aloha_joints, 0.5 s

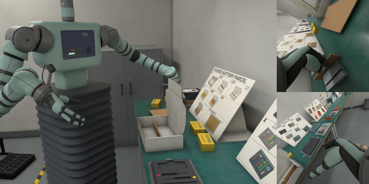R joints -3 29 9 128 74 -83 99, 410 -249 226, 27 84 -47, 81 -47 -36, 81, tips 13 -10 103, 18 89 104, 3 90 105. L joints -18 62 1 82 114 -42 -76, 328 561 41, 25 24 -94, -74 67 -2, 0, tips 13 -32 104, 18 -44 106, 3 -46 105. Torso joints 328. Base. Camera 1018 -649 463, -64 73 -25, 76 65 -4
[-0.309, 1.076, 0.019, 1.432, 1.987, -0.730, -1.330, 0.00, 0.013, -0.032, 0.104, 0.018, -0.044, 0.106, 0.003, -0.046, 0.105, -0.056, 0.512, 0.165, 2.240, 1.291, -1.443, 1.724, 1.00, 0.013, -0.010, 0.103, 0.018, 0.089, 0.104, 0.003, 0.090, 0.105, 0.328, 0.000, 0.000, 0.000]

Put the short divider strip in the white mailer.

[-0.458, 1.209, 0.010, 1.686, 1.799, -0.548, -1.050, 0.00, 0.014, -0.044, 0.101, 0.017, -0.036, 0.103, 0.003, -0.041, 0.103, -0.057, 0.512, 0.166, 2.240, 1.292, -1.443, 1.723, 1.00, 0.013, -0.010, 0.103, 0.018, 0.089, 0.104, 0.003, 0.090, 0.105, 0.328, 0.000, 0.000, 0.000]
